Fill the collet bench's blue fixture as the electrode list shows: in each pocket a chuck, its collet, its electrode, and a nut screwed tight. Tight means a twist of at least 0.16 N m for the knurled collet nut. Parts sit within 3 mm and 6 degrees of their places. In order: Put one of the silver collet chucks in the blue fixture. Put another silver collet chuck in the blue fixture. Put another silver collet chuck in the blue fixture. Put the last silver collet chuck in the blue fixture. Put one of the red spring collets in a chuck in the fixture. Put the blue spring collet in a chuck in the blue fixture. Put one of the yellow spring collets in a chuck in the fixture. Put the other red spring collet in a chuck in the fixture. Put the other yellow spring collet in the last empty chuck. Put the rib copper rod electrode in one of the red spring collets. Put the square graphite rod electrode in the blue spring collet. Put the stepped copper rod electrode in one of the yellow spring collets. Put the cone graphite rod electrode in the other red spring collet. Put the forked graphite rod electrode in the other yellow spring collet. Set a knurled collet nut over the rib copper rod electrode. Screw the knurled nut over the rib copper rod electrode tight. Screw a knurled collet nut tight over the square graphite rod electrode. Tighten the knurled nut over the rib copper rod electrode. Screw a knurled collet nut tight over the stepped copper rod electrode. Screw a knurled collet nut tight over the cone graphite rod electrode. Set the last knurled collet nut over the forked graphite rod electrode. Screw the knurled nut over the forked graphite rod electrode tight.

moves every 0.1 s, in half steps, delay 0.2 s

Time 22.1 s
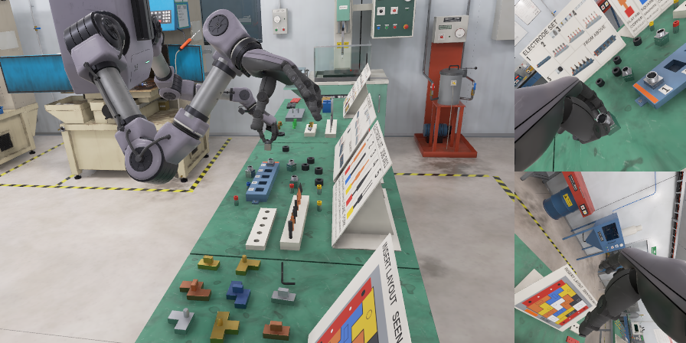C522 R513550435502582443595481476096t515488623i526605624m505606625r484606622l460602603e440577461 L505639689500600500404500528017t515470624i522439625m505439625r488458557l472461551e404574681

L496478400499502501500
L497486395
L497498395
L499508397499502499500
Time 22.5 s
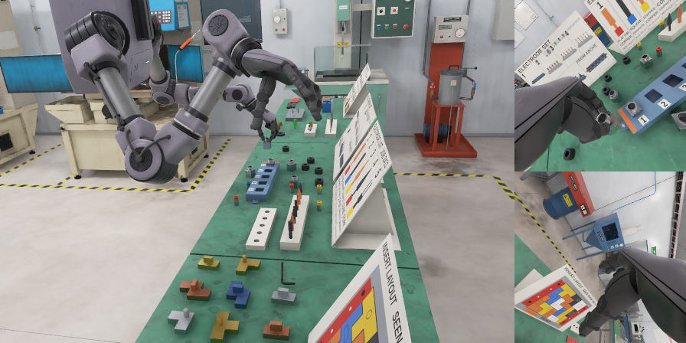C522 R513550435502582442595481476096t515488623i526605624m505606625r484606622l460602603e440577461 L504633668500600501404499529016t515470624i522438626m505439625r488457556l472460551e400581673

L497520409500504500500
L497526424500504500500
L499532442
L500536463500502500500
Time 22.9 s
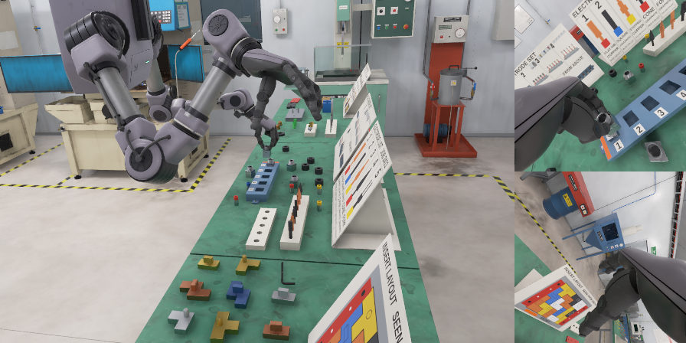C522 R513550435502582442595481476096t515488623i526605624m505606625r484606622l460602603e440577461 L503637648500600500405500530016t515470624i522438626m505439625r488457556l472460551e400594652

L500528480i499514495
L500518494m500504498
L500510500
L500504500
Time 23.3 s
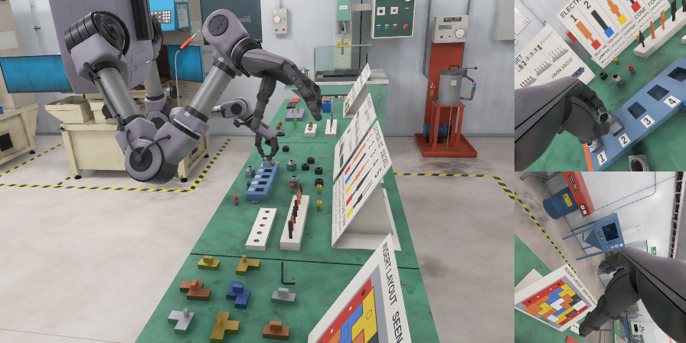C522 R513550435502582442595481476096t515488623i526605624m505606625r484606622l460602603e440577461 L503643642500600500405500531014t514469624i522437626m505442624r488457556l472460551e400597644

hold
L500500500
hold
Li499516494m500502499
hold
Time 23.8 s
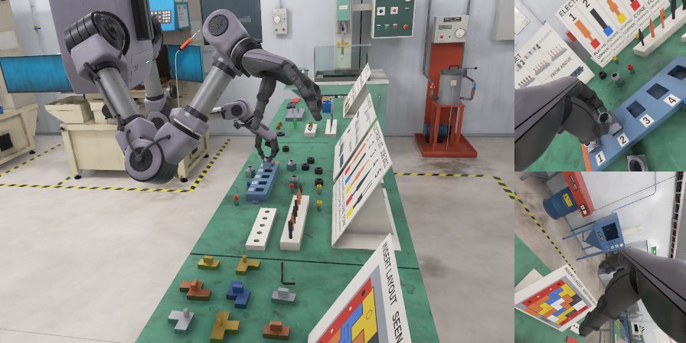C522 R513550435502582442595481476096t515488623i526605624m505606625r484606622l460602603e440577461 L503644642500600500405500531014t514469623i522437626m505441624r488457556l472460551e400597644

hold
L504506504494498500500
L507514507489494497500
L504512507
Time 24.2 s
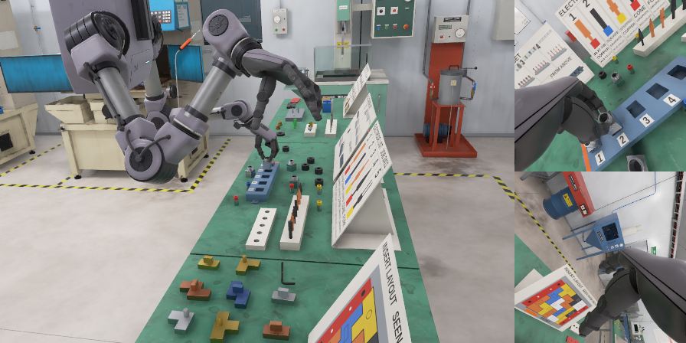C522 R513550435502582442595481476096t515488623i526605624m505606625r484606622l460602603e440577461 L503644642500600500405500531014t514469623i522438626m505441624r488457556l472460551e401597644

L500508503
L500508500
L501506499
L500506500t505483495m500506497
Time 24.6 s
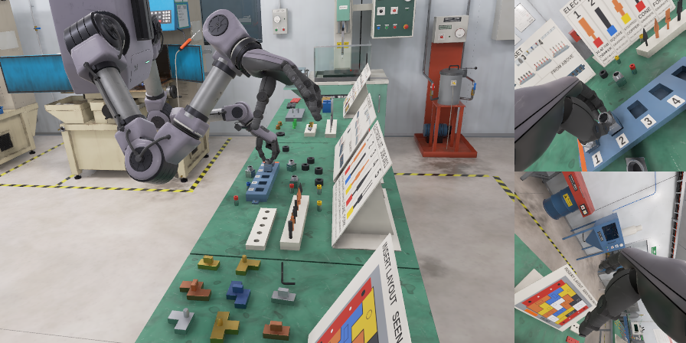C522 R513550435502582442595481476096t515488623i526605624m505606625r484606622l460602603e440577461 L504647643501600495404503529014t514469623i522438626m505441624r488457556l472460551e400596645

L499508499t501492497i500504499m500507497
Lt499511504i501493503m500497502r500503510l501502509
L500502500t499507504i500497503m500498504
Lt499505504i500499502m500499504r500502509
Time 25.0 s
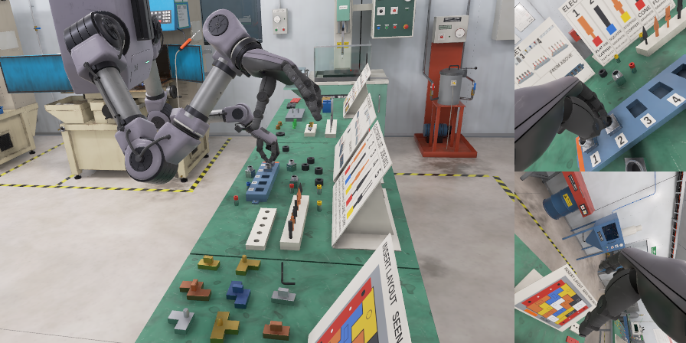C522 R513550435502582442595481476096t515488623i526605624m505606625r484606622l460602603e440577461 L504649643501600495404503529000t516457620i521447623m505448621r488457556l472460551e400597645

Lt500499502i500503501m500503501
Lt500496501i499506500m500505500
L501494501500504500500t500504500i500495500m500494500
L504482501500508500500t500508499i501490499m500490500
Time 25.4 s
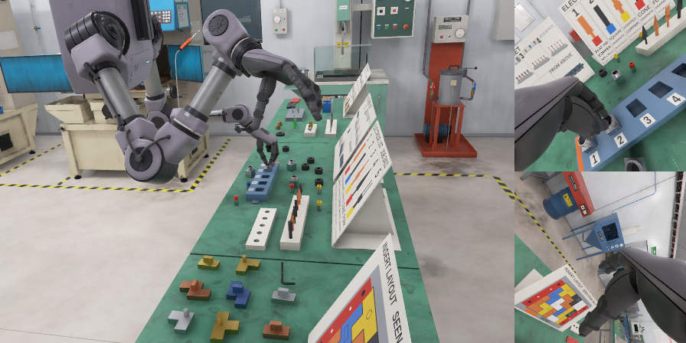C522 R513550435502582442595481476096t515488623i526605624m505606625r484606622l460602603e440577461 L504649643501600495404503529002t515463625i521445626m505446625r489460566l473462559e401597645

L516472510501516499500t500512499i501486500m500486500
L533470521503522500500t500512500i501487500m500487500
L554474537503526500500t500511500i501489500m500489500
L571484545503526500500
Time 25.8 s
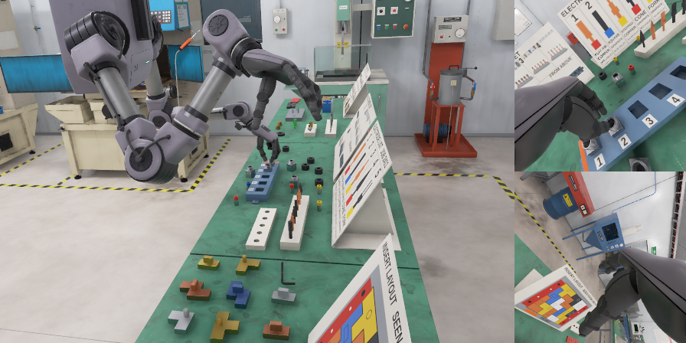C522 R513550435502582442595481476096t515488623i526605624m505606625r484606622l460602603e440577461 L506645644501600496407503537020t515471624i522436625m505436625r489460566l473462559e405595650

L574498548503526500500
L566512544501526501500
L554520537503526500500
L538526524503526500500
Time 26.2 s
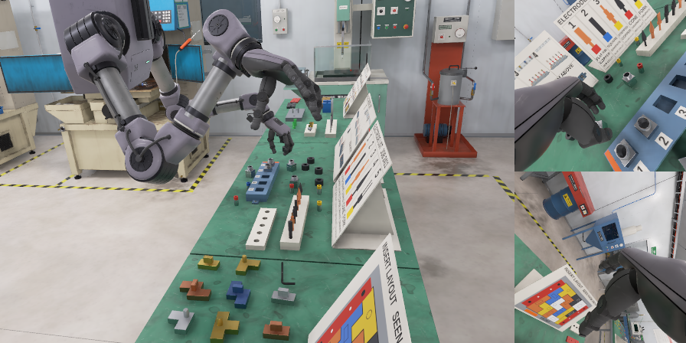C522 R513550435502582442595481476096t515488623i526605624m505606625r484606622l460602603e440577461 L521643654500600498416502554038t515480624i523427625m505427625r489460566l473462559e425590655

L523528514503522500500
L513522507503518500500
L503514503503512500500
hold
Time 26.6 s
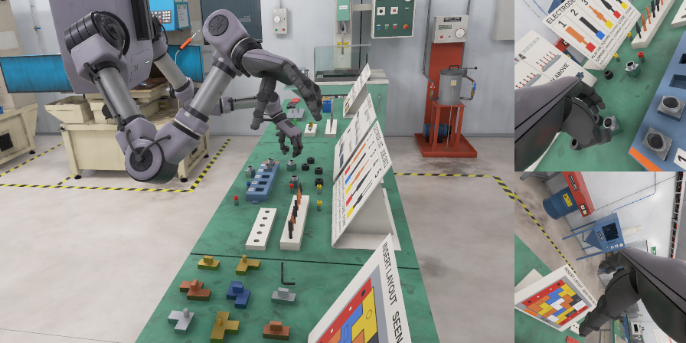C522 R513550435502582442595481476096t515488623i526605624m505606625r484606622l460602603e440577461 L528648659500600499427501568038t515480624i523427625m505427625r489460566l473462559e438586653

hold
hold
hold
hold
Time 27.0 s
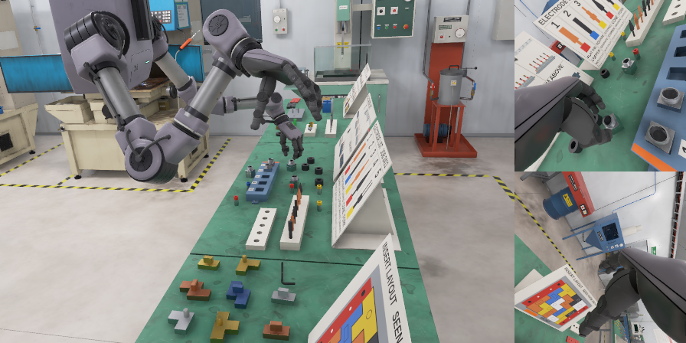C522 R513550435502582442595481476096t515488623i526605624m505606625r484606622l460602603e440577461 L528649659500600500430500571038t515480624i523427625m505427625r489460566l473462559e438586653

L500508500
L499518499t500498500i500501500m500502500
L499524499t500495500i500505500m500505500
L499524499m500505500
L501518499t500496500i500505500m500505500
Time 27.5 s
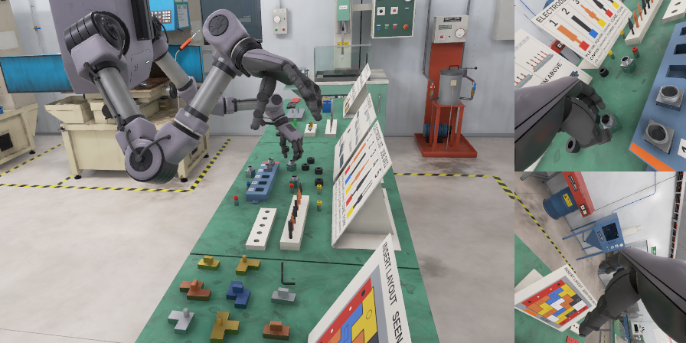C522 R513550435502582442595481476096t515488623i526605624m505606625r484606622l460602603e440577461 L528653659500600500430500571035t515478624i523428625m505429625r489460566l473462559e439586652

L501512499t500496500i500505500m500505500
L501506501i500505500m500505500
Lt500496500i500505500m500503500
L499500501t500496500i500505500m500500499
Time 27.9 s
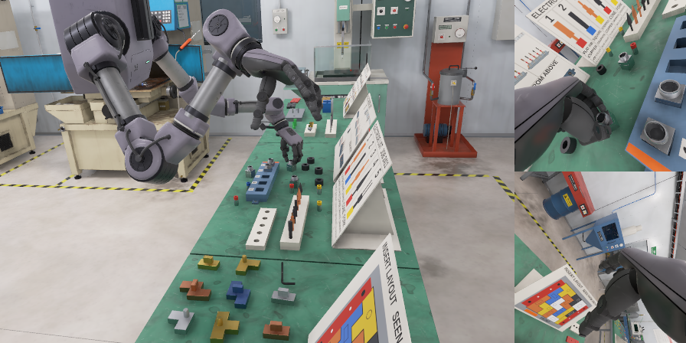C522 R513550435502582442595481476096t515488623i526605624m505606625r484606622l460602603e440577461 L528656658500600500430500571024t515473624i522435625m505434626r489460566l473462559e440585651

Lt500496500i500505500m500499500
Lt500496500i500501500
Lt501495499i500503499m500504499r500500499
Lt501488496i500506497m500508497r500500497l500500497
Lt502482494i499511496m500510496
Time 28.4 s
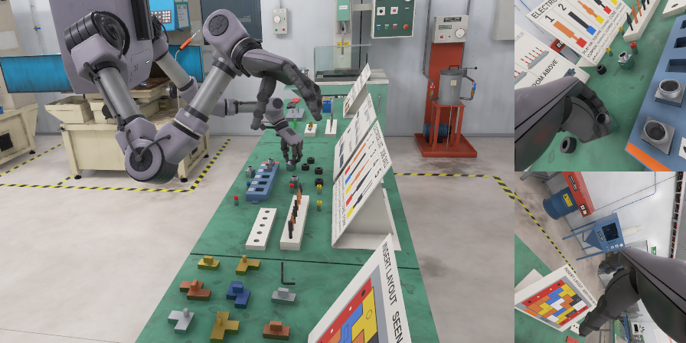C522 R513550435502582442595481476096t515488623i526605624m505606625r484606622l460602603e440577461 L528655659500600500430500571019t515470624i522437626m505435625r489460566l473462559e440585651

Lr500500497
Lt502487496i499508498m500508497r500500497l500500498
Ll500500498
Lr500500497l500500498
L500498500r500499497l500500498
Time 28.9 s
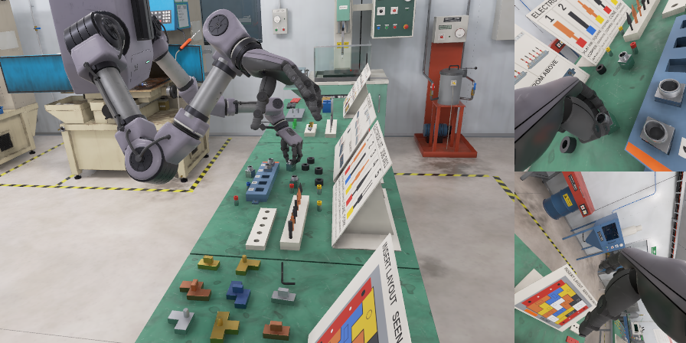C522 R513550435502582442595481476096t515488623i526605624m505606625r484606622l460602603e440577461 L528656659500600500430500571018t514469624i522438625m505435625r489460562l473462556e440585651

L500486500500496500500
L499472499501490499500m500509497r500499497l500499498
L494452494501484499500i499509497m500506498r500499498l500499498
L487436484500480500500
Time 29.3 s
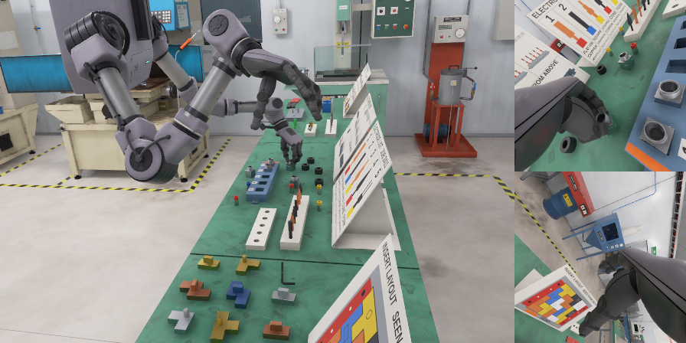C522 R513550435502582442595481476096t515488623i526605624m505606625r484606622l460602603e440577461 L528654658500600500428500570016t515469624i522438625m505437625r488459558l473462554e438586652

L473430467500478500500t502485496m500507498r500499499l500499498
L459434451499478499500t502483495i499510497m500508497r500499499
L445450436497478500500t502481493i499511496r500499499l500499499
L439462428499478501500
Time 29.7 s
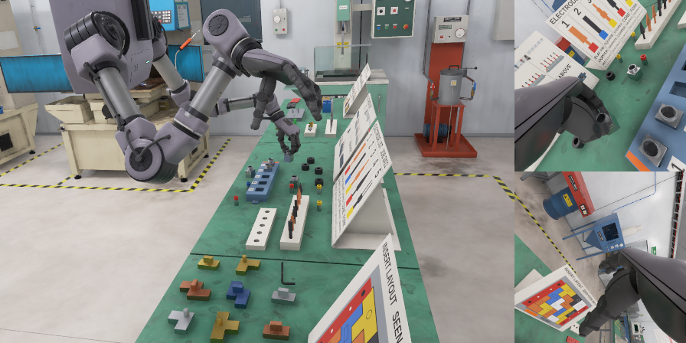C522 R513550435502582443595481476096t515488623i526605624m505606625r484606622l460602603e440577461 L523640654500600501419500558016t515469624i522438625m505438625r488458556l472461551e424591653

L436482425499478501500m500509496
L438498426500478500500
L443516435500478500500
L453526445500478500500
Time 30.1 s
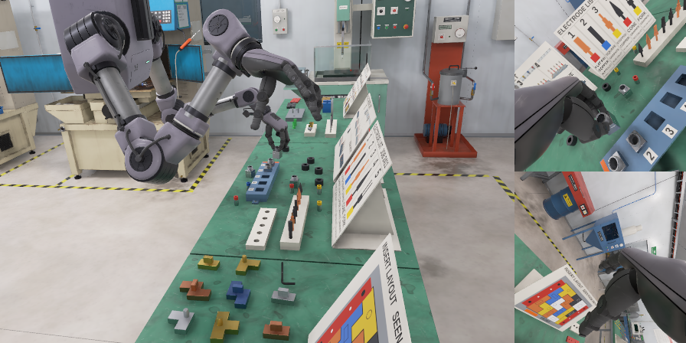C522 R513550435502582443595481476096t515488623i526605624m505606625r484606622l460602603e440577461 L510634638500600500410500543015t515468624i522439625m505438625r488457556l472460551e408598641

L466534460500480500500
L480534475500480500500
L492528489500484500500
L497518494500490500500
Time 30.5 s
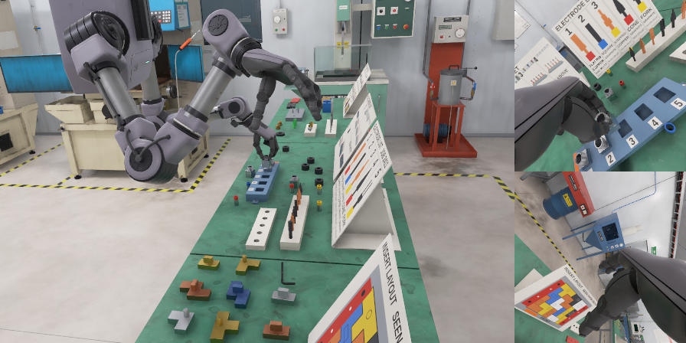C522 R513550435502582442595481476096t515488623i526605624m505606625r484606622l460602603e440577461 L501640628501600500404501528015t515468623i522439625m505438625r488457556l472460551e398600625

L500510500500494500500
L500504500500496500500
hold
hold
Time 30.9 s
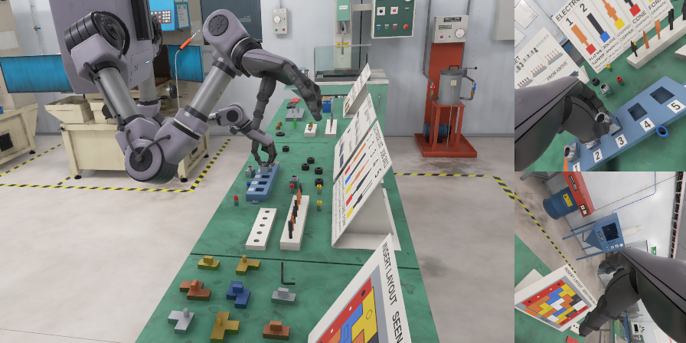C522 R513550435502582442595481476096t515488623i526605624m505606625r484606622l460602603e440577461 L500644627501600500402501521015t515468623i522439625m505438625r488457556l472460551e397600622

hold
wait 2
L501508501501500496500
L501516501501502490500
L500516500
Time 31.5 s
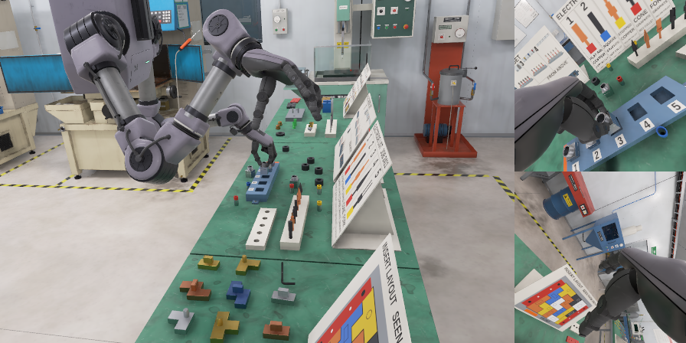C522 R513550435502582442595481476096t515488623i526605624m505606625r484606622l460602603e440577461 L500645627502600500402502520015t515468623i522439625m505438625r488457556l472460551e397600621

L499510501
L501506501
L501506501
L500506500
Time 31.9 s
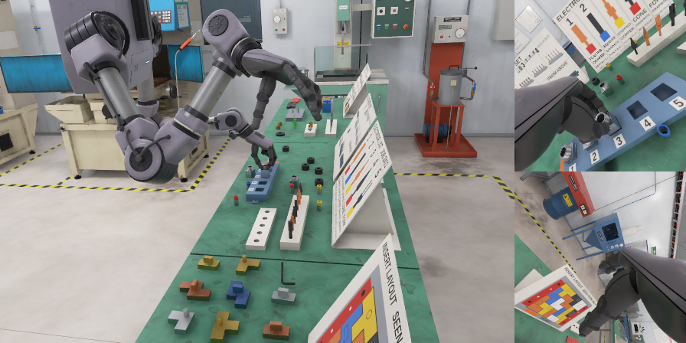C522 R513550435502582442595481476096t515488623i526605624m505606625r484606622l460602603e440577461 L500648627505600501402505521015t515468623i522439625m505438625r488457556l472460551e395600622

L500504500
L500502500
hold
hold
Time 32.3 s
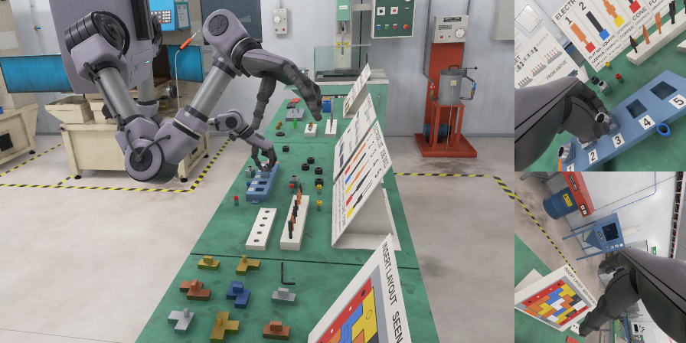C522 R513550435502582442595481476096t515488623i526605624m505606625r484606622l460602603e440577461 L500649627505600501402505521015t515468623i522439625m505438625r488457556l472460551e395600622

L500506500
L500512500
L500514500
L500510500
L500508500
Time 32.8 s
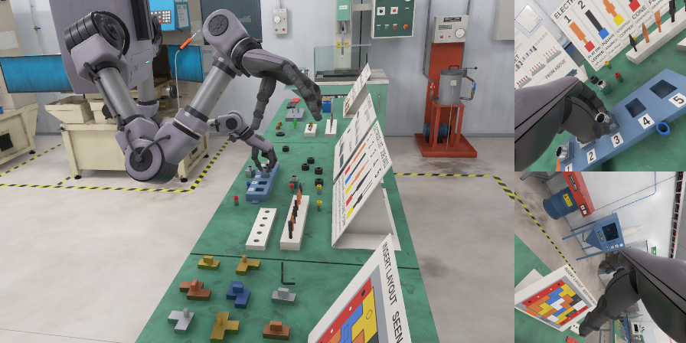C522 R513550435502582442595481476096t515488623i526605624m505606625r484606622l460602603e440577461 L500651627505600501402505521015t515468623i522439625m505438625r488457556l472460551e395600622

L500504500
hold
hold
L500502500t501491497i500506498m500504498
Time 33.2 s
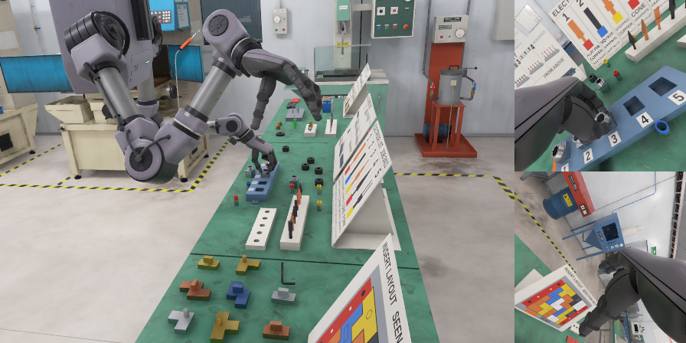C522 R513550435502582442595481476096t515488623i526605624m505606625r484606622l460602603e440577461 L500652627505600501402505521015t515469623i522439625m505438625r488457556l472460551e395600621

L500500500500498500500t500499500i500501500m500501500
L500500500t500501500i500499500m500499500
Li500499500m500499500
Li500499500m500499500
Lt500501500i500499500m500498500
Lt500504500i501494500m500494500r500500501
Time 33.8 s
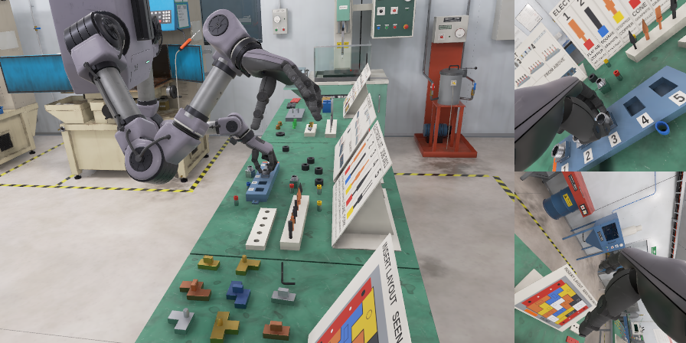C522 R513550435502582442595481476096t515488623i526605624m505606625r484606622l460602603e440577461 L500652627505600501402505520019t515471624i522437625m505436625r488457556l472460551e395600621

L500492500t500510500i501489500m500490500r500502505l500501504
L500480500r500503506
L500466500t500505500i501495500m500495500r500503507l500501505
L500456500m500499500r500501506l500501505
L500458500
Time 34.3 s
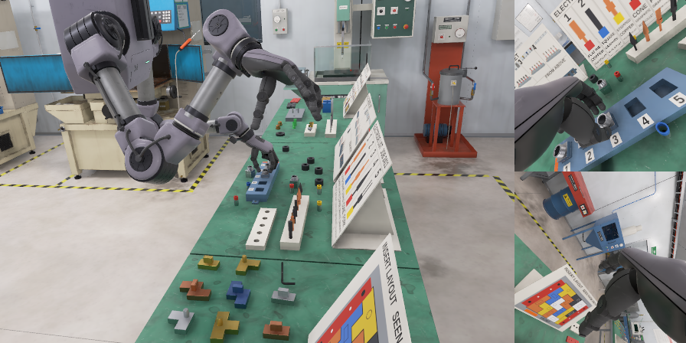C522 R513550435502582442595481476096t515488623i526605624m505606625r484606622l460602603e440577461 L500650627505600501402505520038t514480624i523427625m505427625r489460561l473461554e395600621

L500472500l500501503
L500484500
hold
L501498501
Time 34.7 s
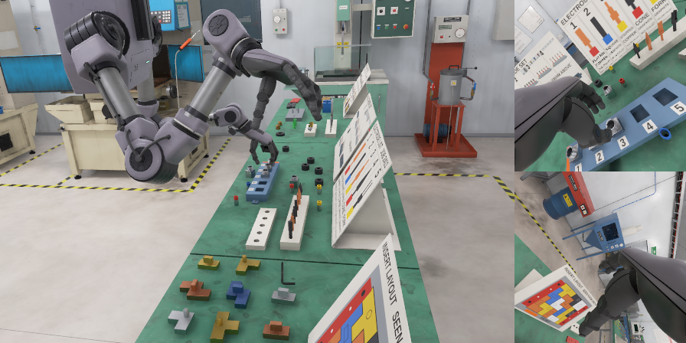C522 R513550435502582442595481476096t515488623i526605624m505606625r484606622l460602603e440577461 L500642627505600501402505520038t514480624i523427625m505427625r489460565l473462559e395600621

hold
L500500500
B500497500
Lr500500501 B501488500
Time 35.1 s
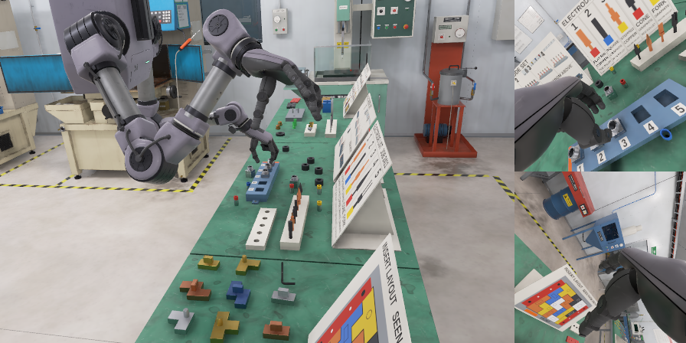C522 R513550435502582442595481476096t515488623i526605624m505606625r484606622l460602603e440577461 L500641627505600501402505520038t514480624i523427625m505427625r489460565l473462559e395600622

B503474499
B504459498
B505448498
B506442498
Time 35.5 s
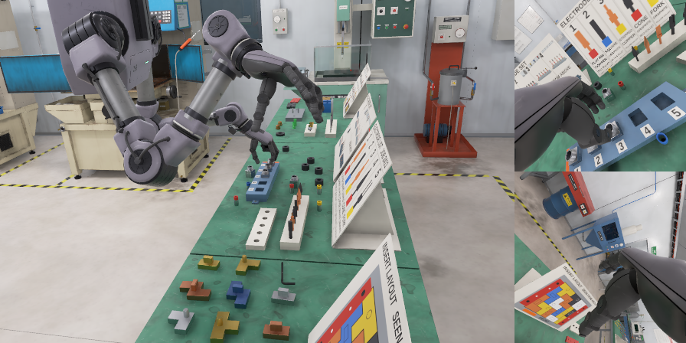C522 R513550428502582443595481476096t515488623i526605624m505606625r484606622l460602603e441577451 L501641620505600501402505521038t514480624i523427625m505427625r489460566l473462559e396600612

B507439498
B507439498
B506443498
B505450499
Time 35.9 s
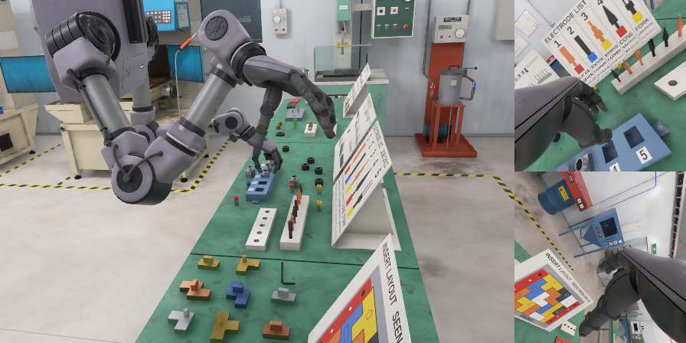C522 R515550402502582442595481476096t515488623i526605624m505606625r484606622l460602603e443577425 L504642594505600500402505521038t514480624i523427625m505427625r489460566l473462559e399600586

B504459499
B503471499
B502485499
hold
